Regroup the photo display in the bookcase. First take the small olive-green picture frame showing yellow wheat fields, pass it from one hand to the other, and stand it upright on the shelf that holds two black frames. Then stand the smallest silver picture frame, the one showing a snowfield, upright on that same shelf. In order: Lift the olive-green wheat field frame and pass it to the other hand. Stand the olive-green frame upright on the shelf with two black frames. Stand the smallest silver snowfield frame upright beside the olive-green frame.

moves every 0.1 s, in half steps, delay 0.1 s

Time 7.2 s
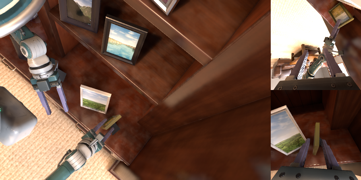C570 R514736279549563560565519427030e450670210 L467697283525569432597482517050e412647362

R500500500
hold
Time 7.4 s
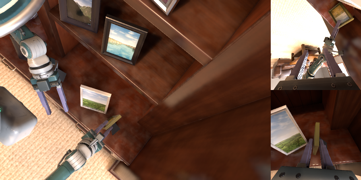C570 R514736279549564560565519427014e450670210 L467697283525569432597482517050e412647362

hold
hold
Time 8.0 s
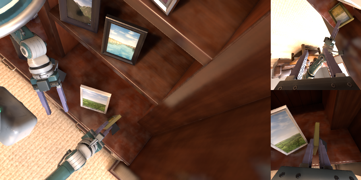C570 R514736279549564560565519427014e450668210 L467696283525569432597482517050e412646362

R500448500e499454498 L500450500e501452502
R500444500e497452497 L500446500e500448500
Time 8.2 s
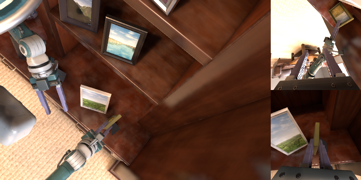C570 R514731279549564560565519427014e450664210 L467691283525569432597482517050e412641362

R500450500e499452498 L500454500e498452501
R500466500e503462501 L500468500e497464499
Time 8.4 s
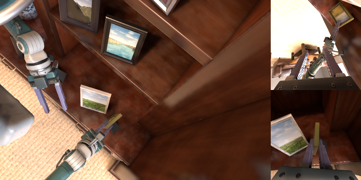C570 R514726279549564560565519427014e450660210 L467687283525569432597482517050e412637362

R500484500502500499500e503480501
hold
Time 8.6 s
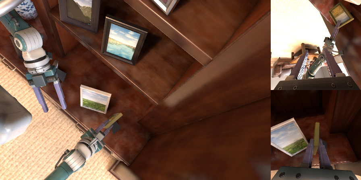C570 R514724279549563560565519427014e450657210 L467685283525569432597482517050e411635362

hold
hold
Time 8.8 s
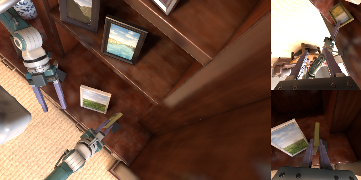C570 R514724279549563560565519427014e450657210 L467685283525569432597482517050e411635362

hold
R492470503496490501500
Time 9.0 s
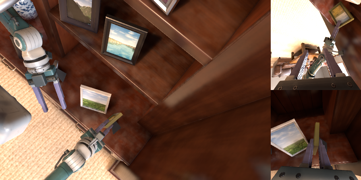C570 R514724279549563560565519427014e450657210 L467685283525569432597482517050e412635362

R484440503492480501500
R478410503489468497500
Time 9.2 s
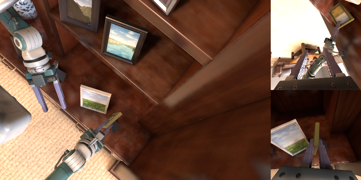C570 R513719279545565561569518430014e450657206 L467685283525569432597482517050e412635362

R473400503488460496500
R470392504489452493500
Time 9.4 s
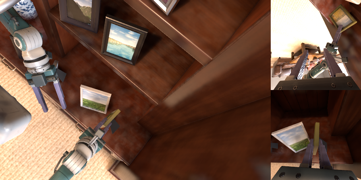C570 R510708279536568564580513441014e452655201 L467685283525569432597482517050e412635362

R470394504491448492500
R472406503494446489500
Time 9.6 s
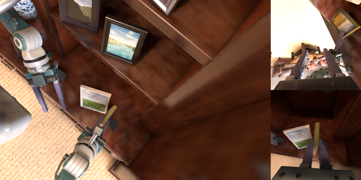C570 R507698279527569567589509455014e457651196 L467685283525569432597482517050e412635362

R475418502500446487500
R479432501504448488500
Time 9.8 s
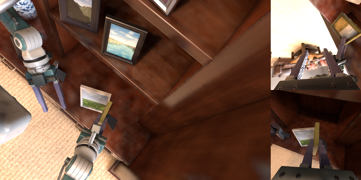C570 R504691280518568571595506471014e461646193 L467685283525569432597482517050e411635362

R481438500508448487500
R483444499508448485500
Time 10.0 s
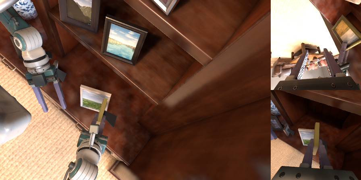C570 R503686280508566575599502487014e464643191 L467685283525569432597482517050e411635362

R482446498507448483500 L504496505498498501500
R482444496505450484500 L521480518494492500500
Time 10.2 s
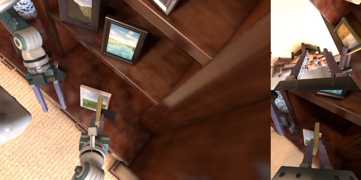C570 R501681279499565576600497504014e466640191 L467684284525568431597482518050e411634362

R482444496504450482500 L538462538491486499500
R482446498504454482500 L551444552489480497500
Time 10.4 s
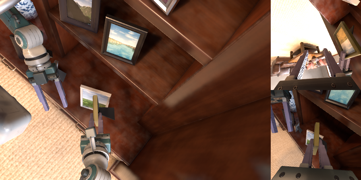C570 R499675279490564576598491520014e468638191 L471680288529566431596483524050e412631364

R482452498504458482500 L555436557489478497500
R484460497503466484500 L557430544488480496500
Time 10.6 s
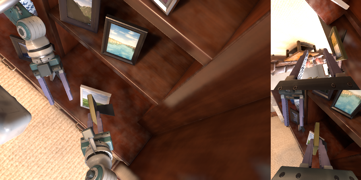C570 R498672279485564576595487530014e469636192 L475676292533564430594483529050e412625366

R488468496501474489500 L556428523487484494500
R492482496500484494500 L555434501487488492500
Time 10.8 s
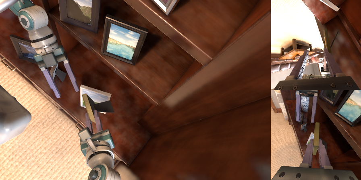C570 R496668278480564574590482540014e471634192 L481667295539559430591482536050e413621368

L552446487489490493500
R500498500 L546476474492492494500
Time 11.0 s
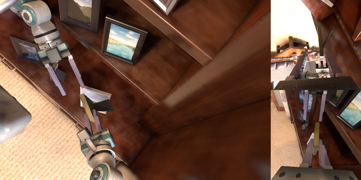C570 R496668278479565574589481541014e471634193 L485663294542557429590482539050e414623367

L535504467
L528522463
